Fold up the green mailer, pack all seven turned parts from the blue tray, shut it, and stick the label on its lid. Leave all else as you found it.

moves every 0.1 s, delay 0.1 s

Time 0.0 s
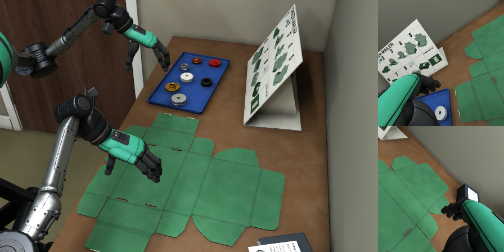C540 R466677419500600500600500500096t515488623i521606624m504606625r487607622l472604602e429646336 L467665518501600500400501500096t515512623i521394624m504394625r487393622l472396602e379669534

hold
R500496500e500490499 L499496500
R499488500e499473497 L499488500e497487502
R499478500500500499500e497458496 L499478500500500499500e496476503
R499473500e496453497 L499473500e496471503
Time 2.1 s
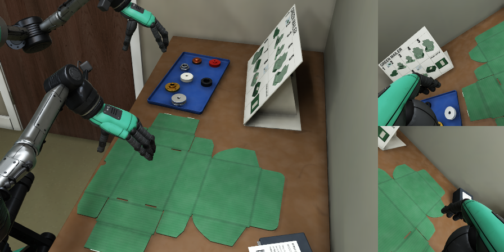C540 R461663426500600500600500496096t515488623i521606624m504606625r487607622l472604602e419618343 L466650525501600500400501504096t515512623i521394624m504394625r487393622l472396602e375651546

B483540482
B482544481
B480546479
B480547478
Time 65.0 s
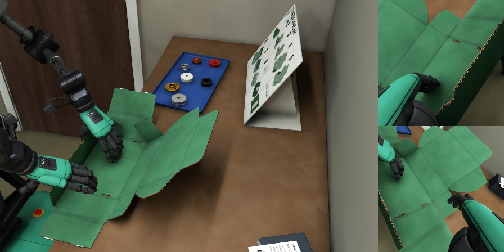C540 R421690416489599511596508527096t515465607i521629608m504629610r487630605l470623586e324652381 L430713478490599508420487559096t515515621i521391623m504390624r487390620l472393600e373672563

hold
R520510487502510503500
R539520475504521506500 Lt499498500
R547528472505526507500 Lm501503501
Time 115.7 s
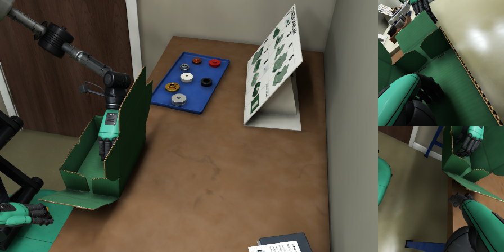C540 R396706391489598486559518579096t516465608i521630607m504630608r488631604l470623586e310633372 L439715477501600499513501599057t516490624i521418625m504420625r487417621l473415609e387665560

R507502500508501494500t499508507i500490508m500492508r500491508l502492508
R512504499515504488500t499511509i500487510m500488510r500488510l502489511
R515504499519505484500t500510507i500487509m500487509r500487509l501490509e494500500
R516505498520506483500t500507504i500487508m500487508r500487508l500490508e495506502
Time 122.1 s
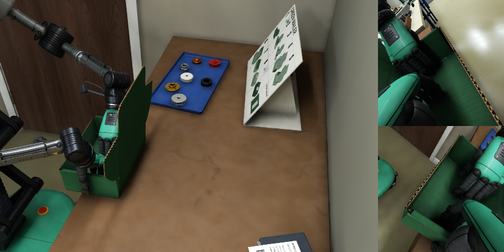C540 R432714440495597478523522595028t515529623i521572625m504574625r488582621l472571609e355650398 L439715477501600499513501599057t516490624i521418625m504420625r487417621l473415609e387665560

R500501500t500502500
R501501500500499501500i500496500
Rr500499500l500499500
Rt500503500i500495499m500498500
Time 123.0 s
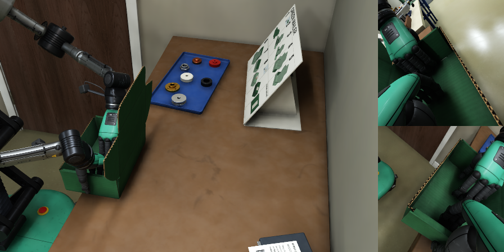C540 R431714440497599486522514597025t515531623i521571626m504572626r488580621l472568609e353651397 L439715477501600499513501599057t516490624i521418625m504420625r487417621l473415609e387665560

R499501493513500497500t501509498i500490498r500498500
R500501493513500498500t501509498i500488497m500494499
R500501494511500498500t502509497i500487496m500493498r500498500l501499500
Rt502509497i500487497r500498500
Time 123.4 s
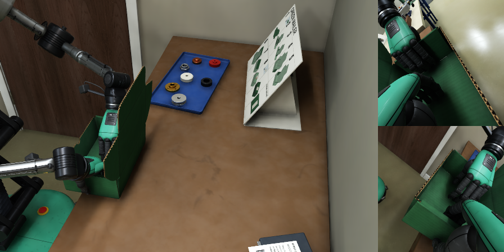C540 R431714438501600503522497598019t515536622i521570625m504570625r488578621l472567609e349654395 L439715477501600499513501599057t516490624i521418625m504420625r487417621l473415609e387665560

Rt502509497i499487497m500494498r500498500l500498500
Rt502509497i499487497m500494498r500498500
Rt502510497r500498500l500498500
Rt502512496i500487496r500497500l500497500
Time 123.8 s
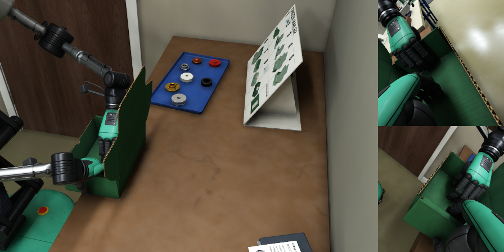C540 R431714438501600504522496598015t515538622i521567625m504568625r488576621l472566609e349654395 L439715477501600499513501599057t516490624i521418625m504420625r487417621l473415609e387665560

Rt502511497i500489497r500498500
R502501500495500501500t501504499i500496499m500499500r500501500l500499500
R502501501489500503500t500499500i500501500m500501500l500501500e508491500
R502501503485500504500t500497500i500502500m500502500r500503500l500503500
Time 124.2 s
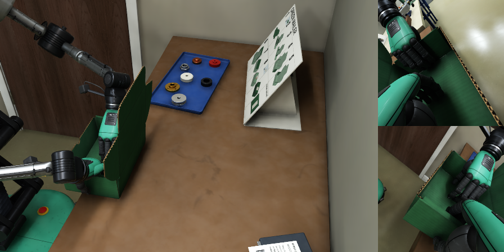C540 R431714438500600497522503598014t515538622i521567625m504567625r488576621l472565610e350652395 L439715477501600499513501599057t516490624i521418625m504420625r487417621l473415609e387665560

R502501503484500504500t500497500i500502500m500503500r500503500l500504500
R502502503484500504500r500501500
R502501502485500504500r500499500l500501500
R502501501489500502500i499500500m500499500r500497500
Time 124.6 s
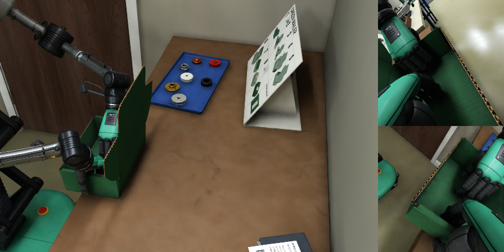C540 R431714438494597475521525594020t515535622i521569625m504570625r488577621l472568610e356649398 L439715477501600499513501599057t516490624i521418625m504420625r487417621l473415609e387665560

R502501500m500498500r500496500
Rr500495500
Rr500495500
Rt500494502i500501500m500501500r500499500l500497500
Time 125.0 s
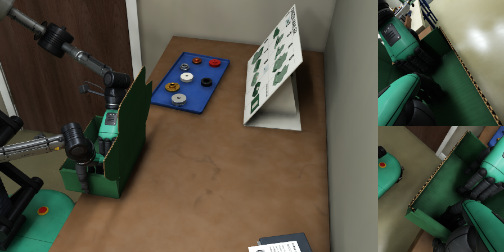C540 R431714438494595471521530593019t515535622i520569625m504569625r488572621l472568610e357649398 L439715477501600499513501599057t516490624i521418625m504420625r487417621l473415609e387665560

Rt500497502r500496500l500494500
Rr500496500l500494500
Rt500502501r500496500l500494500
Rt500503500r500496500l500494500
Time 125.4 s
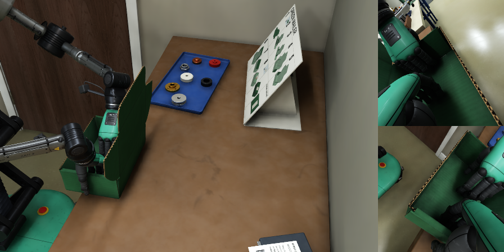C540 R431714438494596471521530593023t515532624i521570625m504570625r488568621l472562610e357649398 L439715477501600499513501599057t516490624i521418625m504420625r487417621l473415609e387665560

Rt500503500r500501500l500497500
Rt500501499i500499500r500499500l501504499
Rt502513495i500493498m500497499r500498499l501507499
Rt503525490i500487497m500493498r500497499
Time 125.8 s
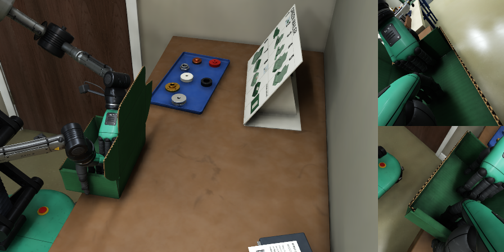C540 R431714438494596471521529593018t515536623i521569625m504570625r488567621l473564609e357649398 L439715477501600499513501599057t516490624i521418625m504420625r487417621l473415609e387665560

Rt503528487i500484495m500492497r500496499
Rt503525488m500493498r500496499
Rt503522489i499487496m500495499l500499500
Rr500498500
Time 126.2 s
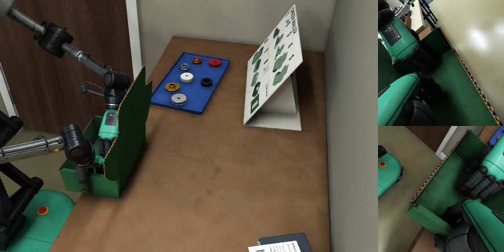C540 R431714437494595471521530593006t516543621i521563624m504564623r488564621l473567609e356649398 L439715477501600499513501599057t516491624i521418625m504420625r487417621l473415609e387665560

R502501503501500500500t503522489i499487496m500496499
R502500502505500499500t503523489m500496499l500499500
R502500502510500498500r500498500
R502500501512500498500i500487496m500495499r500497499l500499500
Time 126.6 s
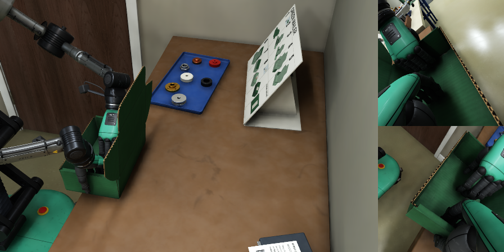C540 R431714437495597477522523595005t516543622i520562624m504563623r487563621l473566609e355650397 L439715477501600499513501599057t516491624i521418625m504420625r487417621l473415609e387665560

R502500502513500498500t503524488
R502500502513500497500m501494498l500499500
R502500502513500497500
R502500502512500497500
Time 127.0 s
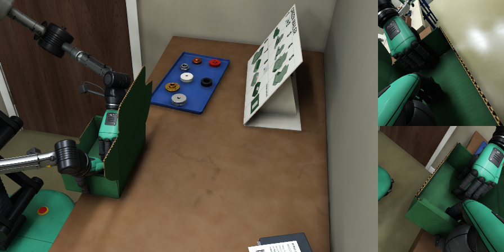C540 R431714437499600494522506597004t516543622i521562624m504563624r487563621l473565609e351652395 L439715477501600499513500599057t516491624i521418625m504420625r487417621l473415609e387665560

R502500503512500497500l500499500
R502500503513500497500
R502500503512500498500t502523489
R502500504508499499500
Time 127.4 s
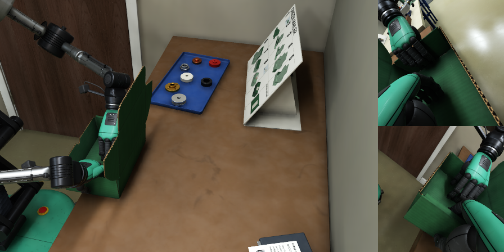C540 R431714437503599510522490597004t515543622i521562624m505562624r487563621l473564609e348655395 L439715477501600499513501599057t516491624i521418625m504420625r487417621l473415609e387665560

Rr501497499l500499500
hold
hold
L498501504
Rm500495497l500498500 L496488504
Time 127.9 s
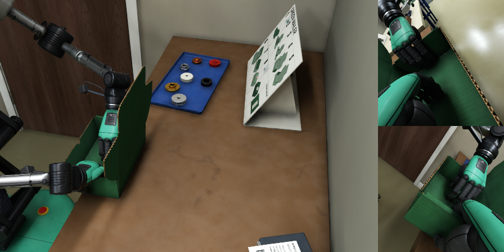C540 R431714437503599512521488597004t515543622i521562624m505562624r488563621l473564609e348655395 L439715477501600500513500599056t516491624i521418625m504420625r487417621l473415609e387665560

Rt502522489m500494497 L495473502
Rt502520491i500484495 L495460501i500499500m500499500e507490510
Rt501519491i500484494m500493497 L495454501e509488510
L495454501e509488507
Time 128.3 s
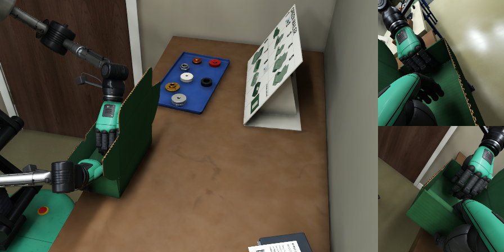C540 R432714438503599513521487597003t516545622i521564625m505563624r488563621l473563609e348655396 L437704478500600500514500599055t515488624i521418625m504418625r487417621l473415609e389662565

L497471501
L499488500
L499500500
hold
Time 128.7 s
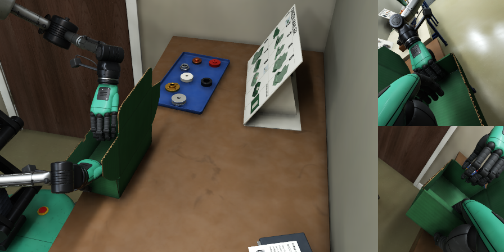C540 R431714438503599513521487597003t516545622i522564625m504563624r488562621l473563609e348655395 L436694478500600500514500599056t515488624i521418625m504418625r487417621l473415609e391660566

hold
hold
L488497495498488499500t500494500i500506500m500506500r500506500l500505500
L475493490495476499500t500489500i500511500m500511500r500511500l500510500
L467491488494470498500t500489500i500512500m500511500r500511500l500511500
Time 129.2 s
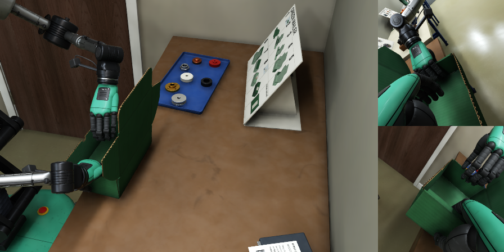C540 R432714438503599513521487597003t516545622i522564625m504563624r488562621l473563609e348655395 L433693477501600498503502600049t515485624i521421625m504421625r487421621l473419610e387663569

L466491488494470498500t500492499i500504500m500502499r500505500l500506500
Rt500518491m500492496r500497499l501500500 L466491486494470498500t499501500m500502500l499500500
L468492485494470498500t500501500i500499500m500501500r500501500l500502500
Rl499500500 L470494481494470498500t501490498i500507499m500504499
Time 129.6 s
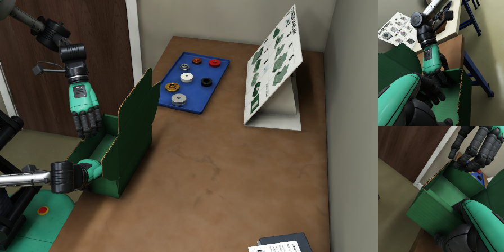C540 R431714438503599513521487597003t516545622i522564625m504563624r488562621l474563609e348655396 L420689471506599490461511592035t515478624i521428625m504428625r487428621l472426610e377670573

L473497477495470497500t500499500i500501500m500502500l500502500
L479502467496470497500t500495499i500502500m500502500r500501500
L485508458496471496500t500488497i500505499m500504499
L489514449497471495500t500499500i500501500m499500500
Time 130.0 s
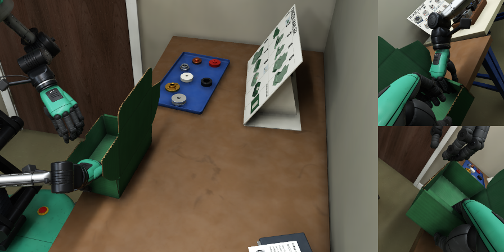C540 R431714438503599513521487597003t516545622i522564625m504563623r488562621l472563609e348655396 L411688460514598487428519566026t516473623i521431625m504432625r487430621l472428610e368679558

L492515448497473494500t499506502i500498501m500498501
L495509464498483496500
Rt499517492 Lt500505501
L500502499
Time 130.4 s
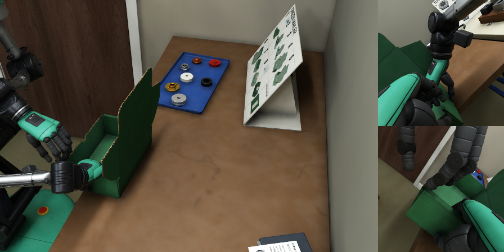C540 R431714438503599513521487597003t516545622i522564625m504563623r488562621l472563609e348655395 L408693444523597488412526541029t515475625i521431626m504431625r487430621l472428610e362681540

hold
hold
hold
Rt499514494i499486495m500493497 L507505501500504500500
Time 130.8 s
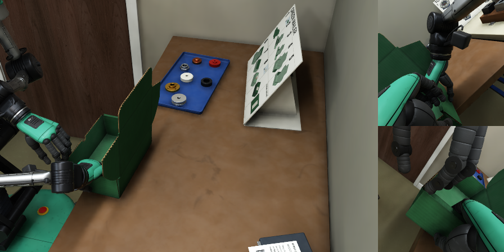C540 R431714438503599513521487597003t516545622i522563625m504563623r488562621l472563609e348655396 L408693444523597488413526541030t515476624i521431626m504431626r487430621l472428610e362681540

Rt498511496i499488496m500494497 L514509502500507500500
Rt498509496i499489496r500498499 L514512503500506500500
Rt498509497i499490497m500495498 L508512502500504500500
Rt498508497i499491497r500499500 L503511501
